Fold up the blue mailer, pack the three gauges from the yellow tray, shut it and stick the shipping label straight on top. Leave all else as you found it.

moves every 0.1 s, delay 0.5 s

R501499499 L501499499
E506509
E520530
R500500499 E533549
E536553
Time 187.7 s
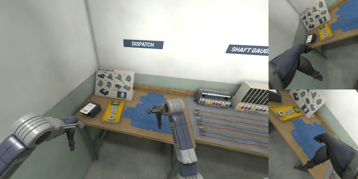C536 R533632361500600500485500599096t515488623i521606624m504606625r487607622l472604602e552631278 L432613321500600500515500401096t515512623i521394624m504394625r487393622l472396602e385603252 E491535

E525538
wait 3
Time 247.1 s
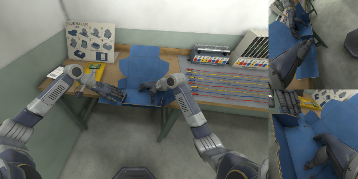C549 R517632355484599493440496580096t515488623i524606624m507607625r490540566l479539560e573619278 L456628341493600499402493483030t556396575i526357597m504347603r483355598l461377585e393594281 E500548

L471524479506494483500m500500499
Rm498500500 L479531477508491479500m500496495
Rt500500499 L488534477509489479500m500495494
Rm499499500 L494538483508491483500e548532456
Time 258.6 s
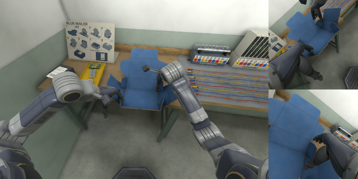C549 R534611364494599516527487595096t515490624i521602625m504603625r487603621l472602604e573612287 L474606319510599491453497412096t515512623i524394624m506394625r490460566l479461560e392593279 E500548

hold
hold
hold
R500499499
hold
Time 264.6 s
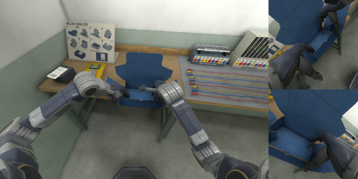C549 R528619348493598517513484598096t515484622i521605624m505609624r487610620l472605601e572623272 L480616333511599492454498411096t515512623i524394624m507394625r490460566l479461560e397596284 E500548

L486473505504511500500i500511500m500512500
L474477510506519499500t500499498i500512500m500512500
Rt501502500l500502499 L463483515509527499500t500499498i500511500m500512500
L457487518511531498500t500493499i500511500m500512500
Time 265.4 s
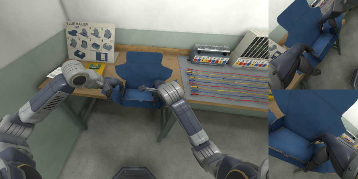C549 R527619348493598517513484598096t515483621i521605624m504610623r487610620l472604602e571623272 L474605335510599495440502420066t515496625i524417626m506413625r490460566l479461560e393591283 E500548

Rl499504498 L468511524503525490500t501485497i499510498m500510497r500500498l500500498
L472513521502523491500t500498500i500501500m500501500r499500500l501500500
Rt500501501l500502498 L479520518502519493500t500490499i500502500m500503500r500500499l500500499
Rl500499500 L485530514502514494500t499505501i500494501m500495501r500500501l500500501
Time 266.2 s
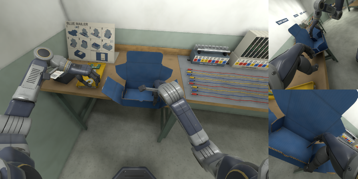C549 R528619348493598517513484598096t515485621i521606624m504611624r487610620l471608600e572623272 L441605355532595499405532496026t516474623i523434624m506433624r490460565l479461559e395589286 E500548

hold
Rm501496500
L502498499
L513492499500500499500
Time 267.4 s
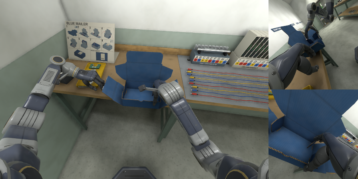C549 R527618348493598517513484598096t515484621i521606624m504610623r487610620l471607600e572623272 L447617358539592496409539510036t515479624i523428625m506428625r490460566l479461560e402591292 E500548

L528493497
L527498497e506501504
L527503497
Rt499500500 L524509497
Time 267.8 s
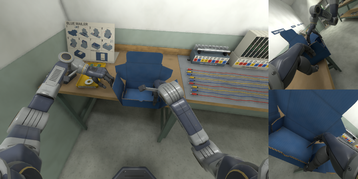C549 R527618348493598517513484598096t515485621i521606624m504610624r487610620l471607600e572623272 L463610357541591496410542510036t515479624i523428625m506428625r490460566l479461560e404592293 E500548

Rm500496501 L521515497500499502500
L517520497501500509500
L512521498502500517500i501499500
L508518499503500524500
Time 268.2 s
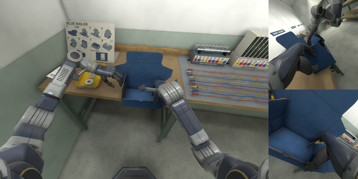C549 R527618348493598517513484598096t515485621i521606624m504610624r487610620l471607600e572623272 L475608355542591496410542510036t515479624i523428625m506428625r490460566l479461560e407593295 E500548

Rm500497501 L506514499503500529500e506472519
Rt500501500 L506513499503500530500e511468522
L506514499503500530500e518471521
L505515499503500530500e525473521
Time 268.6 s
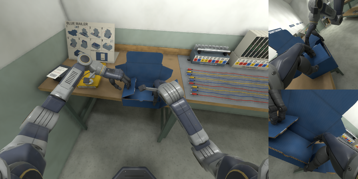C549 R527618348493598517513484598096t515484621i521606624m504610624r487610620l471607600e572623272 L484613354537593496408537509036t515479624i523428625m506427625r490460566l479461560e410595296 E500548

L504514499503500529500
L502508499502499519500m501501500
L500502499
hold
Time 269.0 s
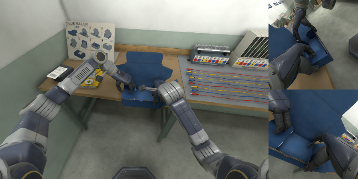C549 R527618348493598517513484598096t515485621i521606624m504609624r487610620l471607600e571623273 L486620354498600500401498510036t515479624i524428625m506428625r490460566l479461560e413585303 E500548

Lt501495500i499502500m500503500r500500499l500500499
Lt501492499i499503500m499504499r500500497l501500497
Rm500498500
Rt501500501m500498501 Lt500493499i500504500m500505499r500500497
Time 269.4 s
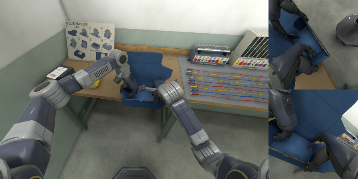C549 R527618348493598517513484598096t515485621i521606624m504609624r487610620l471607600e571623272 L486625354460592504409460509037t515479624i524428625m506427625r490460566l479461560e423575310 E500548

L499500499t500493499i500504499m500505499r500499498l500499499
Lt500492499i500505499m500505499l500499499
Rt500503501 L499500500t501491498i499505499m500505499
L499500500t501490498i499505499m500506499
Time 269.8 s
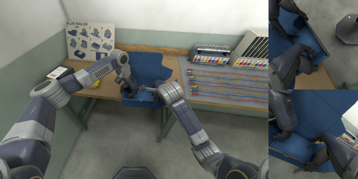C549 R527618348493598517513484598096t515485621i521606624m504609624r487610620l471607600e571623272 L486625354460591504409459509034t515477624i524429625m507427626r490460565l479461558e424575310 E500548

Rt500503500 L498499500t501489498i499505499m500506498
Lt501489498i500506499m500507498l500500499
L498499499t501488497m499509497r500500499
Rt500501500 L498499499t501487496i499508498m499510497
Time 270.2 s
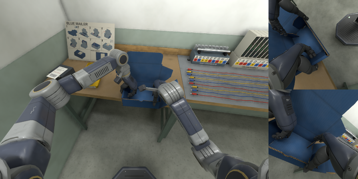C549 R527618348493598517513484598096t515483621i521606624m504610624r487610620l471607600e571623272 L486625354460592504409460509028t515474624i524432625m506430625r490459562l479460556e423575310 E500548

Rm501498500 Lt501486496i499509498m499511497
L497500499
L497499499t502484495i499510497m500512496r500499499l500500499
Rt499500500 L497499500
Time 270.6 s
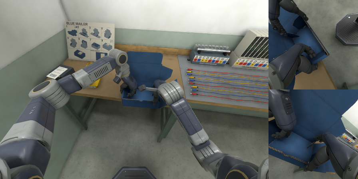C549 R527618348493598517513484598096t515485621i521606624m504610624r487610620l471607600e571623272 L485625354460592504409460509025t515472624i523433625m507430625r490459562l479460556e423575310 E500548

L497499500t502482495i499510497m500512496
Rt499499500
Rm500498502 L498499499t502481494i499511497m499513496r500500499l501499499
Rt499499500 Lt502481494i498512497m499513496
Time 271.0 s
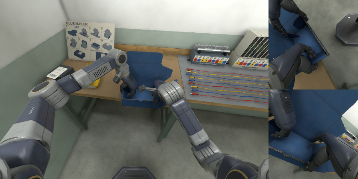C549 R527618348493598517513484598096t516486621i521607624m504610623r487610620l471607600e571623272 L485625354461592504409460509024t515471623i523433625m506431625r490459561l479460555e422575310 E500548

L499499499t502481493i498512496m499513495
L499499499t502480492i498512496m500512495r499499499
L499499500t502480492i499511496m500511496
L499498500t502480492i499510497l500500499
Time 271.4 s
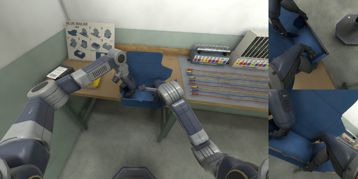C549 R527618348493598517513484598096t515484621i521607624m504610623r487610620l471607600e571623272 L484624354460592504409460509018t515467623i524435624m507434625r490458560l478460554e422575310 E500548

Lt502479491i499511496m499511496r500500499
Rm500497500 L498499499t502477490i498513496m499512495
Rt501501500 L497499499t503476489i498514495m499513494
Lt503475489i498515495m499514494r500499499
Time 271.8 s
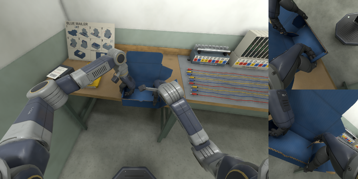C549 R527618348493598517513484598096t514483621i521607624m504610624r487610620l471607600e571623272 L483624354460592504409460509007t515462622i522441623m506440623r490458559l479459553e422575310 E500548

Lt503474488i498515494
Lt503473487m499515493l500499499
Lt503472486i498516493r500500499
Rm500498501 Lt503474487i498515494m499514493
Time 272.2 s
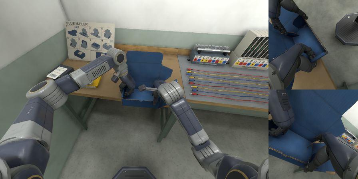C549 R527618348493598517513484598096t515483621i521607624m504610624r487610620l471607600e571623272 L483624355460592504409460509007t515462622i523441624m506440624r490458558l479459552e421575310 E500548

Rt499500500 L500500500t501488496i499507498m500506498
L502500500t500501500i499500500m500499500r500500501l500501501
L502499500500500500500t500502500i500498500m500498500
Rm500498502 L501497500500500498500t500502500i500497500m500496500
L499497500500500497500t500502500i500496500m500496500
L498498500500500497500t500511501i500490501m500490501r500500502l501500502
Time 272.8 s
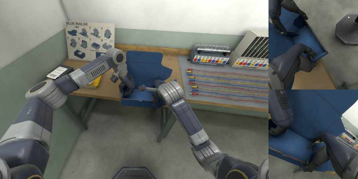C549 R527618348493598517513484598096t516484621i521607624m504610623r487610620l471607600e571623272 L482624355461592504409460509006t515462622i523441624m506440624r490457557l478458551e421575309 E500548

L497498500500500497500t500521501i500482501m500483501r500500503
Rt500501501 L497498500500500497500t500520501i500483501m500484501r500502505l501503503
L496498500500500496500m500490500r500501504l501502503
Rm500497500 L496498499500500496500r500500502l500501503
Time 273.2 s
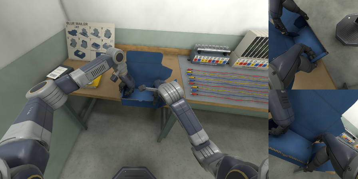C549 R527618348493598517513484598096t515484621i521607624m504610624r487610620l471607600e571623272 L483623355462593503408462509013t515466623i523438624m506437624r490457558l478459552e421575309 E500548

L496498499500500497500t500502500r500500502l500500502
Rt500503501m500497500 L496499500499500497500m500499500r500500502l500500502
L496499500499500496500
Rt500504501 L496499499500500496500r500501501l500500501
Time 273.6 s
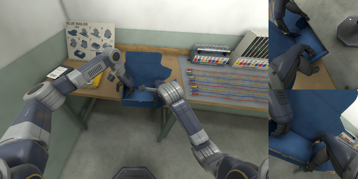C549 R527618348493598517513484598096t515483621i521607624m504610624r487610620l471607600e571623272 L482623355467594503406467509051t515486624i523420626m506420625r490459562l479461555e419576308 E500548

L496499499500500497500r500501501
Rm501497501 L497499500500500497500
L497499500500500496500
Rt500502500 L496499500500500496500e494500497
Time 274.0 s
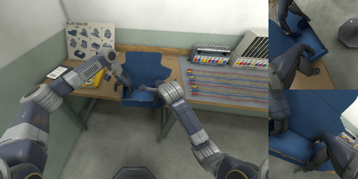C549 R527618348493598517513484598096t515483621i521608623m504610623r487610620l471607600e571623272 L480622355472596503404472509057t515489624i523418626m506417625r490459565l479461558e416578307 E500548

L496499500499500497500
L496499500499500497500
L497503499
L498508499500500499500
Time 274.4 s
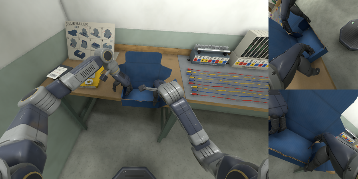C549 R527618348493598517513484598096t515485621i521608623m504610623r487610620l471607600e571623272 L479622355477597503403477509057t515489624i523418626m506417625r490460566l478461559e414580305 E500548

L498510499
Rt500500501m501496502 L498510499r500500501
L498514499
R499502500499500500500t500499500 L497517499
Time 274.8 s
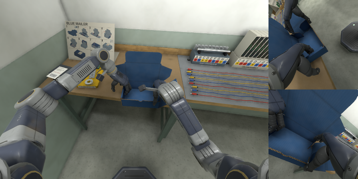C549 R527618348493598517513484598096t515486621i521608623m504610623r487610620l471607600e571623272 L477622356482598502402482509057t515489624i523418626m506417625r490460566l478461559e412580304 E500548

L496517499r499500503
Rm500496501
hold
hold
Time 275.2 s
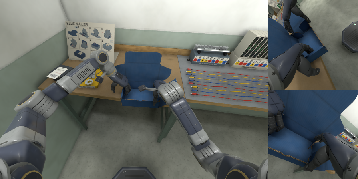C549 R527619348493598517513484598096t515485622i521608623m504611624r487610620l471607600e571623273 L477624356484599503402484509057t515489624i523418626m506417625r490460564l478461559e411582303 E500548

R498493503495499501500 L498503498r500499504l501499501
R497484505491498502500 L502493498r500499505
R497480507492498502500m500499500 L515492497497500505500r500499504
R499482506494498501500m500502499 L525496496499500506500r500499501
R501488507m500503499 L522507495501500507500r500500498e518492511
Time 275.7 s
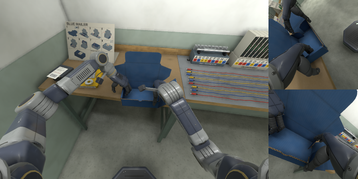C549 R527619348493598517514484598096t515485621i521608623m504610624r487610620l471607600e571623273 L477624357486599505401485509057t515489624i523418626m506417625r490461563l478461559e411583303 E500548

R502492507 L513517496501500507500
R499483495e503490511 L506520498500500505500
R500470481500499500500 L502518499500500502500
R510464474502491500500 L500510499
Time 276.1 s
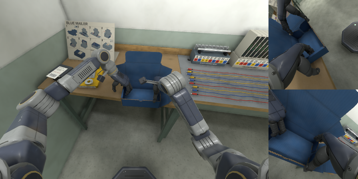C549 R527613349491599507512494599096t515485621i521608623m504607625r487610620l471607600e572617281 L480622355482598502402482509057t515489624i523418626m506417625r490460568l479461560e414581304 E500548

R523466475505481499500 L500504499
R541475483507471498500 Li501498499
R553484491509463498500
R558488494510459498500 L499503499i501496500
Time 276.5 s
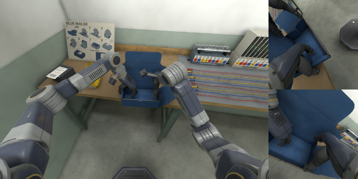C549 R526608350491599505511496599096t515485621i521608623m504609624r487610620l471607600e572612287 L486628354473596502404472509057t515489624i523418626m506417625r490460566l479461560e419580307 E500548

R554489494510462498500
R533492496507476499500 Li501495501m500499501
R510497498
Lt501499501i501494501
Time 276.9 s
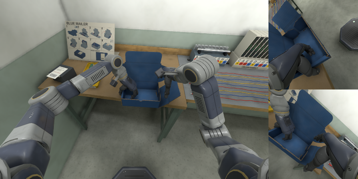C549 R536594341491599508484490598096t515484621i521608623m504609624r487610620l471607600e580610286 L487630355473596503404473509056t515490624i523419625m506417625r490460566l479461560e420581308 E500548

hold
hold
Li501493500
Lt500499500
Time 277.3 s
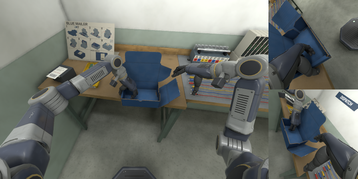C549 R557589340486598516438479575096t515484621i521608623m504610624r487610620l471607600e590611276 L486630355473596503404473509056t515490624i523420625m506418625r490460566l479461560e419581307 E500548

R499500500
Li501493500
Li501492500
Lt500499500
Lt500499499m499500501
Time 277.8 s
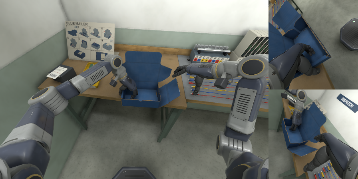C549 R557589340487598516438479575096t515484621i521608623m504610624r487610620l471607600e590611276 L487630355473596503404473509057t515490625i524419626m507417625r490460566l479461560e420581307 E500548

Li501491500
Ri501500500r500492502l501499501
Rt500502501i502499500m501499500r500462498l502480508 Lm500499500
Rt500503501i503499500m502497501r502436473l505447500 Lt499500500
Rt500503501i502500500r502446452l507436472
Rt500502501m501498501r503474453l505459455
Rr501495474l502487465
hold
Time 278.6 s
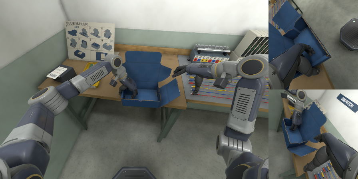C549 R557589340487598516438479575096t515484621i521607624m504610624r487608621l472607600e590611277 L487630355473596503404473509056t515489624i524417625m506418626r490460566l479461560e420581307 E500548

Rl501500498
Rt500503501i501500500m500499500r500500499l501501497
R511506501501489502500t500511501i500492500m500490500r500500499 Lm501500499
R527517504502473505500t500511501i500489500m500488500e512497489
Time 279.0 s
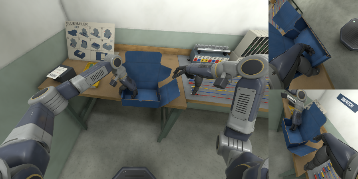C549 R557589340487598516438479575096t515487623i523603625m506607625r490541576l478539576e590611276 L487630355474596503404473509057t515489624i524417625m506417626r490460566l479461560e420581307 E500548

R537522506504464508500t500512500i500490499m500488500l500500499e525487487 Lt500500501
R539522506505463508500t499511500i500490500m500488500e532475492
R535525506504467507500t499512500i500488500m500488500e530469500
R528532508503472506500t500514500i500488500m500488500e522469506 Lm499500501
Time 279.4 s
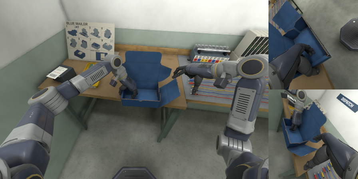C549 R557589340487598516438479575096t515488623i524603625m506606625r490540567l479539562e590611277 L487630355474596503404473509057t515489624i524417625m506417626r490460566l479461560e420581307 E500548

R518538509503480504500t500511500i500489500m500488500e514476508 Lt501498500i500499500m499501501
R506541509502490502500t500509500i500495500m500490500e503492505 Lt501493499i500503500m500503500r500500498l500500498
R498535506t500502500i500495500m500495500e496504503 Lt501489499i499505500m500505499r500500497
R497517502t500503500m500497500 Lt500492499m500503499r500500497l501500497
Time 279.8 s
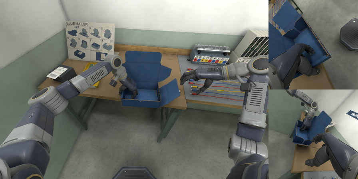C549 R570598342471595510413469538071t515504624i524589625m506591625r490540566l479539560e599606272 L486630355473596503404473509058t515490625i524417625m507417625r490460566l479461560e420581307 E500548

Lt500497500i500502500m500500499r500500497
R499499499t501510498i500495499m500495499r500500498l500500498 Lt500501500m500498500r500500497l500500498
Rt500501500i500499500m500499500r500500499l500499500 Lt500503501i500499500r500500497l500500498
R493497500500500500500i500501500m500501500r500500501 Lt500503500i500498500m500498501r500499498
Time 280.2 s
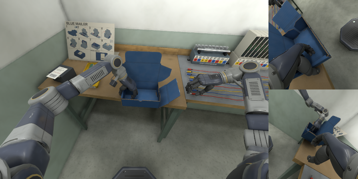C549 R578614345462593503408462509042t515518625i524575626m506575625r490540566l479539560e606596274 L487630355474596502404473509056t515488625i524418625m506418625r490460566l479460559e420581307 E500548

R479493502500499501500r500500501 Lt500502500r500499500
R467489504500499502500l501500500 Lm500498500r500499502l500500501
R463487505500499502500 Ll500500502
R464487504500500502500e493503506 Lt500501500r500500502
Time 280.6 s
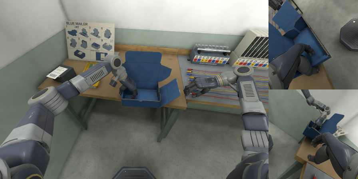C549 R578618346462593504408462508033t515523624i524571625m506571625r490540566l479539559e605598274 L487630355474596503404473509050t515485624i523420625m506420624r490460562l479460556e420582307 E500548

R464487503501500502500e494503505 Lr500500502l500500502
R466487502501500502500e493503506
R467489501e492503507
R465493501m500507502e492502508 Li501495501m500498501
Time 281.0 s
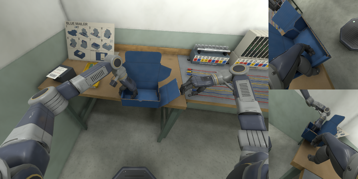C549 R570616347461592503408461508035t515522625i524572625m506572625r490540566l479538560e603599275 L486630355473596503404473509055t515489624i523420625m506419625r490459561l479460555e420581307 E500548

R463497501m501512503e492502509 Lt499493501i501495501
R471498502m501506501e493501507
R475501501500500500500
R477507501500500500500m500502500 Lt500498500
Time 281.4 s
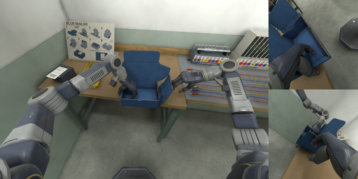C549 R556610349458591504410458508032t515522625i524572625m506566624r490540566l479539560e600601278 L486630355473596502404473509059t515494624i523422625m506419624r490459564l478460558e419581307 E500548

R479514501500500499500
R483518500500500494500 Li500498500
R487520500499500485500
R491519500498500478500m499500500
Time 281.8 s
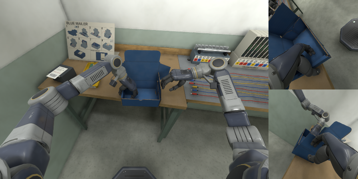C549 R542608350458591504410458507036t515522625i524572625m507574626r490540566l479539560e597602280 L487630355474596502404474509057t515491624i524420625m506418625r490459564l478460558e420582307 E500548

R493515500498500473500m500499500e503476520 Lt500499500
R494512500498500471500m500499501
R495512500498500471500m500499501
R496514500498500471500m500499501 Li500497500
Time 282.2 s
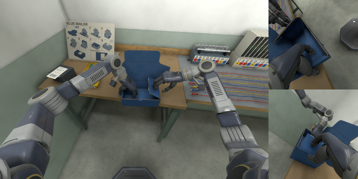C549 R533613350461592503408461507037t515522625i524572625m507575625r490540566l479539560e594604282 L486630355474596503404473509057t515491624i524420625m506418625r490459564l478460558e420582307 E500548

R496515500498500471500m500498500
R497511500498500476500 Lr500500501
R499505500499501488500m500498500
R501501499m500498500 Ll501500501
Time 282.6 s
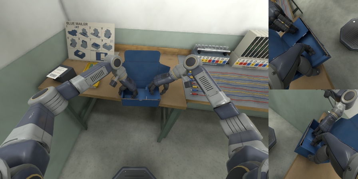C549 R531620351498600500400498508036t515522625i524572625m506574625r490540566l479539560e594595290 L487630355474596503404473509058t515492624i524420625m506418625r490459564l478460558e420582307 E500548

R501500499500500500500
hold
R500500499
R501500499t500506500i500496500
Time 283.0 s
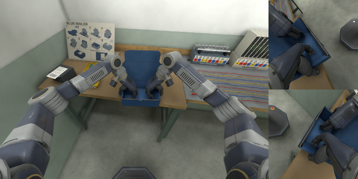C549 R531625351538592497408538507036t515522625i524572625m506573626r490540566l479539560e587585300 L487630355474596503404473509058t515492624i524420625m506418625r490459564l478460558e420582307 E500548

hold
R502500499t500500499i500496500m500499499
Rt501506498m500495498
R502499499t502517496i499492498m500490497r500501498l500501498
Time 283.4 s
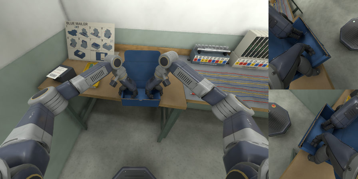C549 R531625351541591497409541507036t515521625i524572625m506573626r490540566l479539560e587585301 L487630355473596503404473509058t515492624i523420625m506418625r490459565l479460559e420581307 E500548

Rt501510499i499496499m500494499r500500497l500500498
R502499499t500508499i499496499m499494499r500500497l500500498
R502499499t500508498i500495499m499493498r500500497l500501498
R502499499t501509498m500492498r500501498l500501498
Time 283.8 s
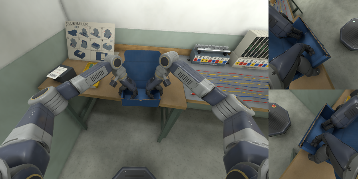C549 R532625351540591497409541507032t515524624i524570626m506573625r490540566l479539560e587585301 L487630355473596503404473509058t515492624i523420625m506418625r490459565l479460559e420581307 E500548

R503499499t501510497i500494498m500491497
hold
R503499499t500511497i499493498m499490497r500500499l500500499
R503498499t500512497i499492499m499489497
